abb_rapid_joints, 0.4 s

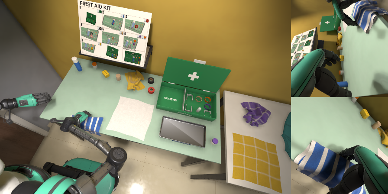R joints 54 28 -75 111 25 -85 71, 432 2 28, -10 0 -99, 99 8 -10, 96, tips 15 -12 123, 21 106 124, 4 107 125, -12 107 122, -28 104 102. L joints -52 90 35 120 -58 11 82, 487 270 135, 71 0 -70, -18 97 -18, 83, tips 15 3 125, 21 -96 126, 4 -96 125, -13 -96 122, -28 -96 107. Torso joints 270. Base. Camera 195 -456 1019, 48 7 -87, 23 -97 5
T_ROB_R: MoveAbsJ [54.2,28.0,-75.2,110.6,24.8,-85.3,71.0], vmax, fine, tool0;
T_ROB_R: g_MoveTo 96.0;
T_ROB_R: Set_thumb [14.8,-12.4,122.8];
T_ROB_R: Set_index [21.4,106.1,124.1];
T_ROB_R: Set_middle [4.0,106.6,125.4];
T_ROB_R: Set_ring [-12.3,106.7,121.6];
T_ROB_R: Set_little [-27.7,104.1,102.3];
T_ROB_L: MoveAbsJ [-52.3,89.6,35.2,120.3,-57.8,10.8,81.9], vmax, fine, tool0;
T_ROB_L: g_MoveTo 83.5;
T_ROB_L: Set_thumb [14.7,2.8,124.6];
T_ROB_L: Set_index [21.2,-95.7,125.9];
T_ROB_L: Set_middle [3.9,-95.5,125.4];
T_ROB_L: Set_ring [-12.5,-96.1,121.9];
T_ROB_L: Set_little [-27.6,-95.7,106.7];
Set_torso [270.0];
Set_base [0.0,0.0,0.0];

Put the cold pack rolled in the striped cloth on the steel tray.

T_ROB_R: MoveAbsJ [52.8,30.2,-77.6,112.2,16.9,-79.9,71.8], vmax, fine, tool0;
T_ROB_R: Set_thumb [14.9,-12.3,123.7];
T_ROB_R: Set_index [21.7,105.3,124.0];
T_ROB_R: Set_middle [4.1,105.6,125.3];
T_ROB_R: Set_ring [-12.2,107.4,121.6];
T_ROB_R: Set_little [-27.8,103.8,102.7];
T_ROB_L: MoveAbsJ [-52.3,89.6,35.2,120.3,-57.7,10.8,81.8], vmax, fine, tool0;
T_ROB_L: g_MoveTo 83.4;
T_ROB_L: Set_thumb [14.7,2.8,124.7];
T_ROB_L: Set_index [21.1,-95.0,125.8];
T_ROB_L: Set_middle [3.9,-95.4,125.3];
T_ROB_L: Set_ring [-12.5,-96.3,121.9];
T_ROB_L: Set_little [-27.9,-97.5,106.4];
